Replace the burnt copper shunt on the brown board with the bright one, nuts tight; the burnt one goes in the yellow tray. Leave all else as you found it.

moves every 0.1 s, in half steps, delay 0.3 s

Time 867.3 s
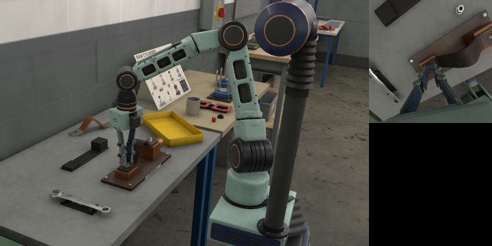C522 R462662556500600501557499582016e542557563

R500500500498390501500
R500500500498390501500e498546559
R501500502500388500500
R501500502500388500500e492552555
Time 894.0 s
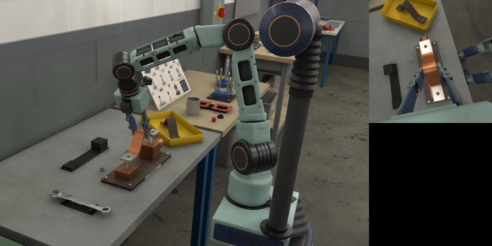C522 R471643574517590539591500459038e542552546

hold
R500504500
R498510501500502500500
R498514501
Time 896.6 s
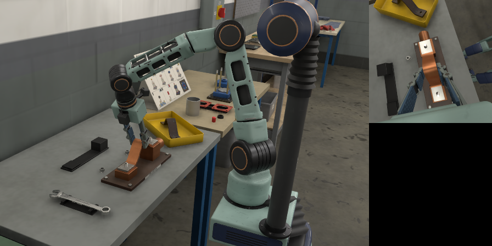C522 R470653575518590539591500458038e538554551

hold
hold
hold
hold
hold
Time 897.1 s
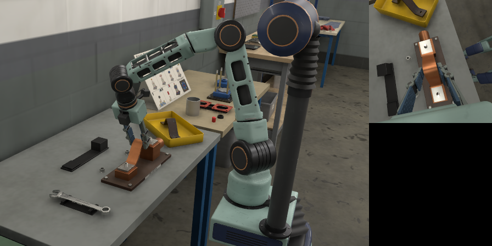C522 R470654575517590539591500458054e538554551

R499492496
R496478491
R490464491496498500490
R482452503491494499500e510498504
R475458529485486500500e509504522
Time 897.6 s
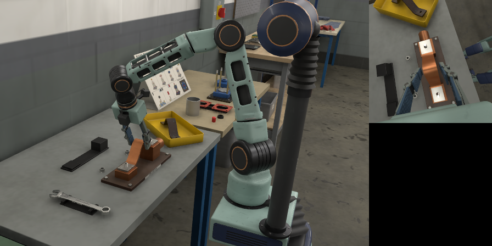C522 R470653575518590539591500458055e538554550

R472480559479480502500e504514543
R470504581475478503500
R470520587474478504500
R472536582476478505500
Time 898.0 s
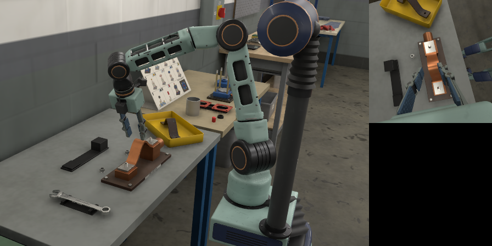C522 R467644576515593534593498464045e539554551

R476550574477476507500
R481562561477476507500
R486570546480478508500e503550572
R492566529484482508500e506542560
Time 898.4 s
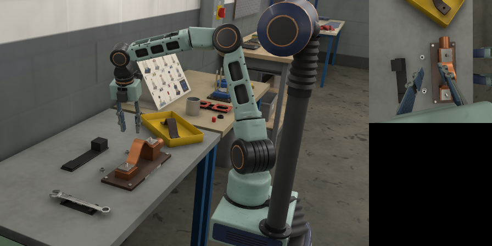C522 R460649596508598516598495483045e538563571

R495552515488486507500e507530540
R497530503493468505500e507522528
R500512500499432503500e510520524
R500502500501406502500e512520525
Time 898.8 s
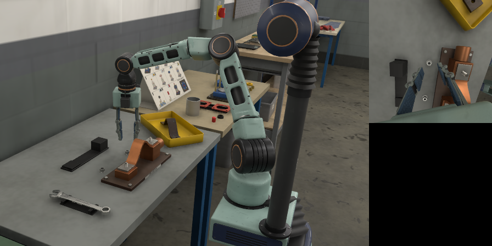C522 R457662605502600503600498497045e538571582

R500500500500398500500
R500500500500396500500e509526529
R501500502500394500500
R501500502500396500500
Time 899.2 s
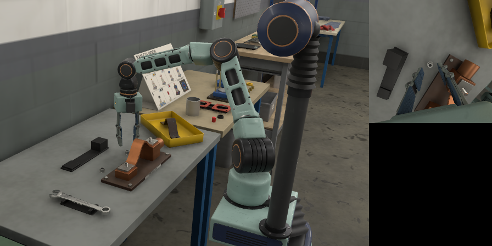C522 R457666605500600500587500549045e540577589

R500500500500396500500e508530527
R499500498498398501500
R500500500498398501500e508532525
R500500500500396500500
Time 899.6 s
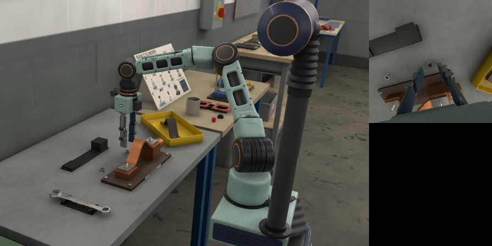C522 R457666605500600500535500594045e542581593

R500502500500396500500e504532522
R500500500500396500500
R500500500500396500500e504532520
R500500500501398502500
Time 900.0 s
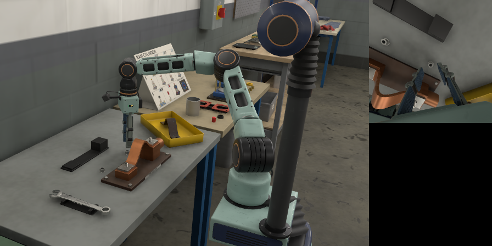C522 R457666605500600500460500592045e544588599

R500502500498396501500
R500502500500418500500e499526513
R497504499500452500500
R500504500500478500500
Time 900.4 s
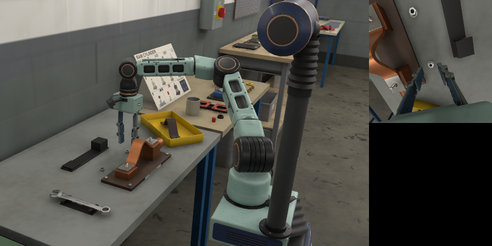C522 R457666605500600500407500537045e544594603

R500504500500488500500
R500504500500492500500
hold
hold
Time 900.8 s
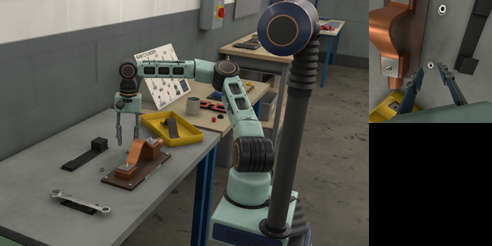C522 R457667605500600500400500496045e544598605

hold
R500516500500496500487
R498534501500492500500
R498540501500492500500
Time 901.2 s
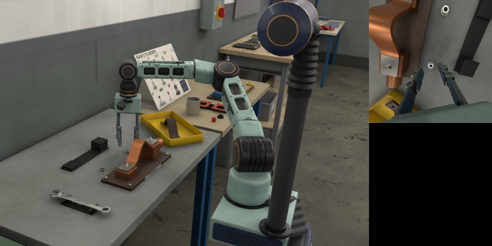C522 R457667605500600500400500492045e544599605

R499532498
R500518500
hold
R500500500
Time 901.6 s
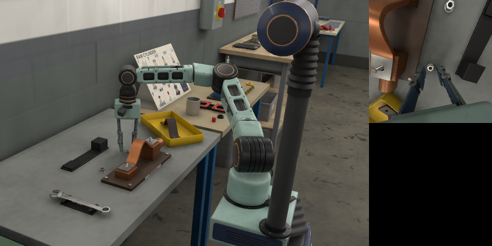C522 R457674605500600500401500487032e544601606

R500500500501500502477
R500500500
hold
hold
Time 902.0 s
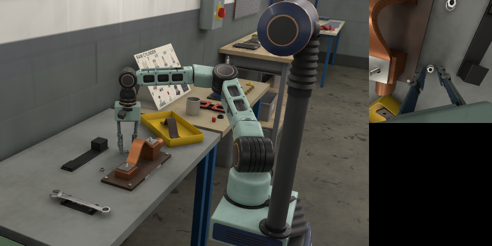C522 R457675605500600500401500488032e544602606

hold
hold
hold
hold
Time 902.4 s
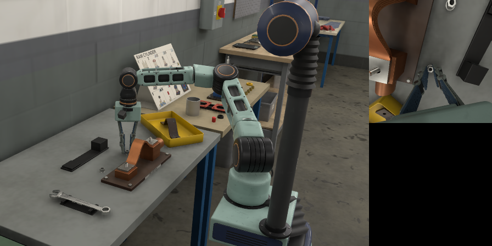C522 R457675605499600500401499488016e544602606

R500486500e497500499
R502468499500498500500e500492496
R507446497500496500500e505480491
R515428494500494500500e513470489
R530420488499492498500e525462486
R545420482499490498500e538462487
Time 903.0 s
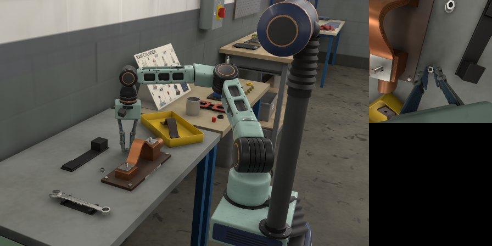C522 R457672605499600500401499487016e544601606

R560430476500492500500e553464488
R569444473499492498500e562470488
R569466473499492498500e563480490
R561488476499492498500e556490495
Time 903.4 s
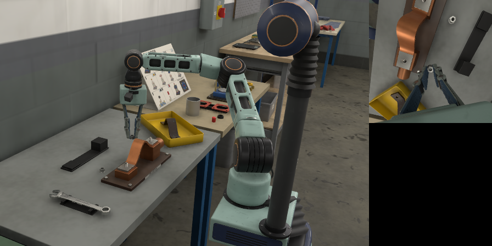C522 R463656603499600500402499481016e550593603

R542506481
R520516490497498499500
R506516498
R502506499
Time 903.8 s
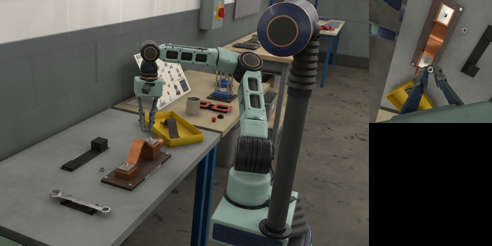C522 R478648596499600501403499475016e566588601

hold
hold
hold
hold
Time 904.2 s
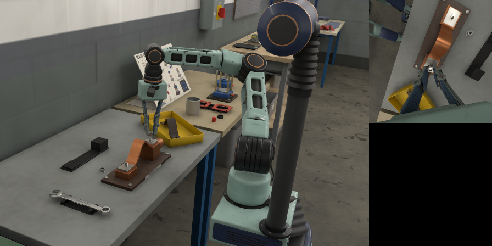C522 R480650595500600500403500475016e567589602

R500506500
R498512501
R498516501
R500516500
R500516500
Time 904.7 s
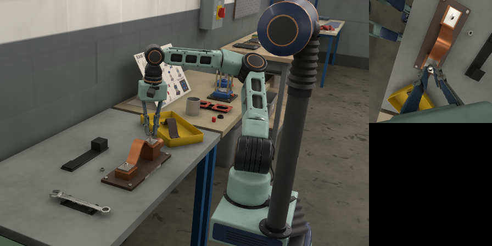C522 R480651595500600500403500475016e567589602

R500522500
R500522500499500498500
hold
hold
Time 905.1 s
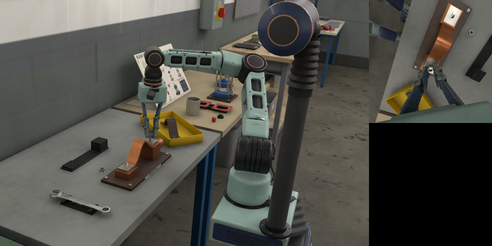C522 R479653596499600500403499474017e567590602

R499510498
R500498500
R501480502
R501478502
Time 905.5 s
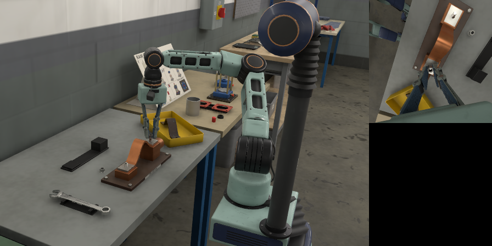C522 R479654595500600500403500474016e566590602

hold
hold
hold
hold
